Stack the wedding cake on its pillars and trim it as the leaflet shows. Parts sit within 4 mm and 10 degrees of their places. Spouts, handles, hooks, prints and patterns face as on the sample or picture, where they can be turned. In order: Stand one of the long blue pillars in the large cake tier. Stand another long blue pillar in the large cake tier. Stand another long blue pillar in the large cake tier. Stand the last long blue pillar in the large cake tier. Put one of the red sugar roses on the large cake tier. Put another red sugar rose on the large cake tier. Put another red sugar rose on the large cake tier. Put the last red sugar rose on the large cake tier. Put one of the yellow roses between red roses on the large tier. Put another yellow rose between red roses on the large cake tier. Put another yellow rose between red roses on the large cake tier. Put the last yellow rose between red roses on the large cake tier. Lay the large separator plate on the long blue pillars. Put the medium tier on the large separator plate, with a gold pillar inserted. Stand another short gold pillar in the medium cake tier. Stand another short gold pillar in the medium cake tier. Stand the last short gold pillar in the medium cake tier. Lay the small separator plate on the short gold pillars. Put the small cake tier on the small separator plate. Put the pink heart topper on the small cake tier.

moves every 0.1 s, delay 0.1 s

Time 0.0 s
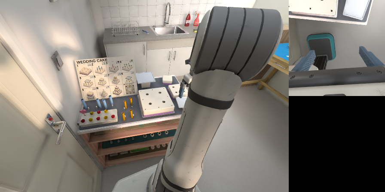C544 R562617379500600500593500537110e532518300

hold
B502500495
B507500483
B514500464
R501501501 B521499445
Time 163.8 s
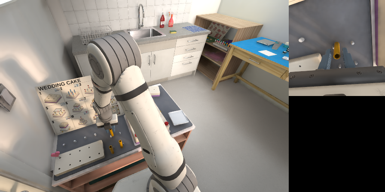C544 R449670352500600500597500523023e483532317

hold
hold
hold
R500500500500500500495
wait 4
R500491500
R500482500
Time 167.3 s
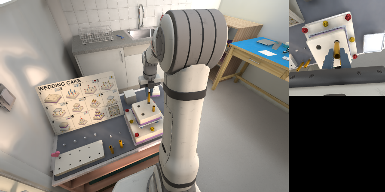C544 R506626386500600500597500523014e518520307

R500510500
R499510501
R499508501
R500509500
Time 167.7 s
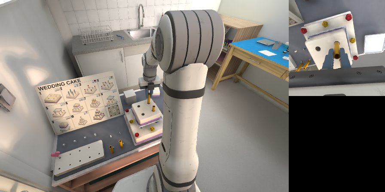C544 R506630386500600500597500523014e518520309

R500513499
R500520500
R500522500
R500522500
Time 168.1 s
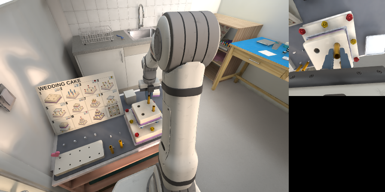C544 R506635386500600500597500523014e517522312

R500520500
R500513500
hold
hold
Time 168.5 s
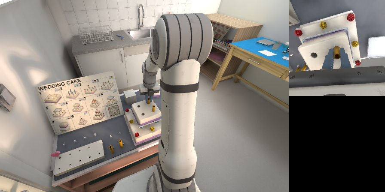C544 R506640386500600500597500523015e517522314

R500503500
R500501500500500500519
R500500500
hold
hold
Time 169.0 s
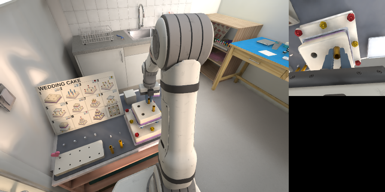C544 R506640386500600500597500523020e517522314

hold
hold
hold
hold
R500492500
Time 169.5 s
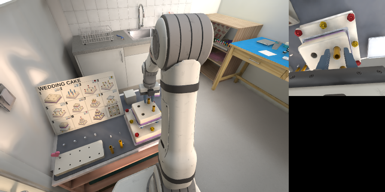C544 R506640386500600500597500523033e517522314

R500482500
R499472499
R497466497500499500500
R489468487500497500500
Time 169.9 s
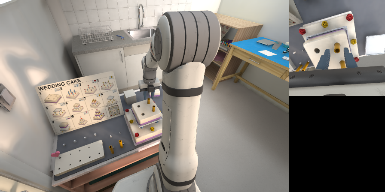C544 R505629385500600500597500523033e518520307

R480476476499496500500
R473493468499497500500
R470510465500497500500
R470520465
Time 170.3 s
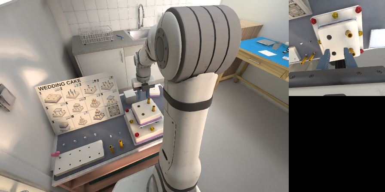C544 R496624375500600500596500528033e517518299

R471523466500498501500
R471525467499497501500
R471525466499497500500
R471525466500498500500
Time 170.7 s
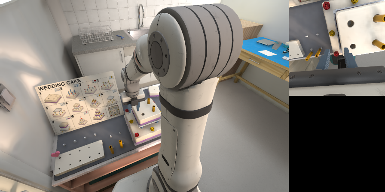C544 R482636358500600500595500532033e514517294

R471524466500498501500
R471524466500498501500
R471525467500497501500
R471525467
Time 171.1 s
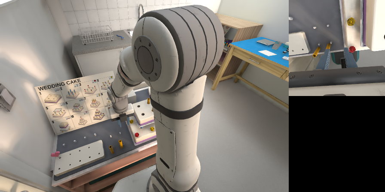C544 R469646343500600501594500535033e508518294

R471524467499498500500
R473522468499498500500
R475520472499498501500
R481515479500498501500
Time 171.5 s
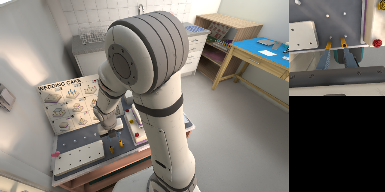C544 R458656329500600500592500538033e498520296

R488510486
R494505493
hold
hold
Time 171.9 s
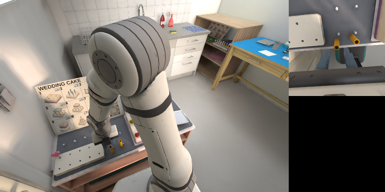C544 R455659325500600500592500539033e495521296

hold
R500507500
R499515500
R499519501
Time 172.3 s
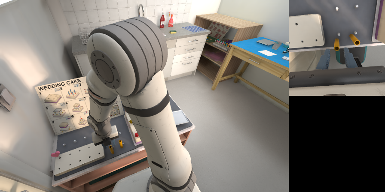C544 R454661325500600500592500539033e494521297

R499519501
R500517500
R500514499
hold
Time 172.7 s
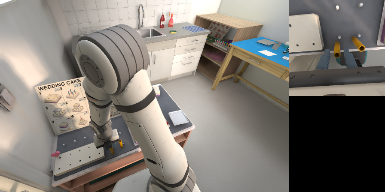C544 R454669325500600500592500539033e487525302

R500502500
hold
R500500500500500500477
hold
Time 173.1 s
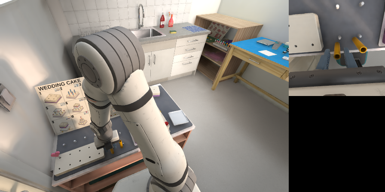C544 R454670325500600500592500539033e485526303

hold
hold
hold
hold
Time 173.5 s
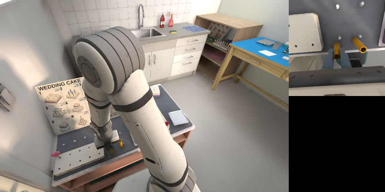C544 R454670325500600500592500539015e485526303

hold
R500500500500500500495
R500500500500500500504
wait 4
R500491500
R501481500
R501471501
R502464503
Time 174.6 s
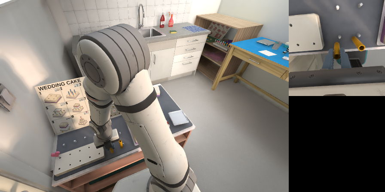C544 R454666325500600500592500539015e489524301

R506459509
R511456515
R517459524
R521466531
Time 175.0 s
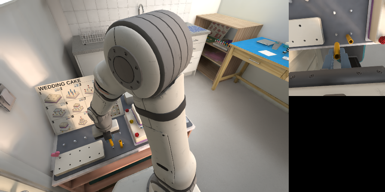C544 R457649329499600500592501539015e503518292

R524473536
R526477538
R527479539
R527480540
